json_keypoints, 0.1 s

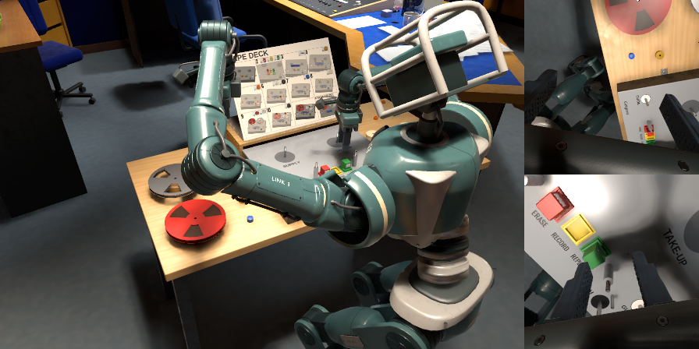R 351 -142 152, 0 0 -100, 80 -60 0, 44. L 369 299 374, 0 0 -100, 76 -65 0, 110. Base. Camera -332 768 838, 62 -52 -59, -65 -76 -2
{"right": {"points": [350.8, -142.7, 272.0, 325.5, -123.1, 152.0, 376.6, -161.4, 152.0]}, "left": {"points": [369.5, 298.9, 493.8, 418.7, 257.2, 373.5, 319.5, 341.3, 374.1]}, "base": [0.0, 0.0, 0.000]}

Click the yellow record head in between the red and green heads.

{"right": {"points": [353.4, -193.4, 276.0, 332.5, -169.7, 155.9, 374.1, -218.2, 156.1]}, "left": {"points": [369.5, 298.8, 493.8, 418.7, 257.3, 373.5, 319.5, 341.3, 374.2]}, "base": [0.0, -0.1, 0.000]}
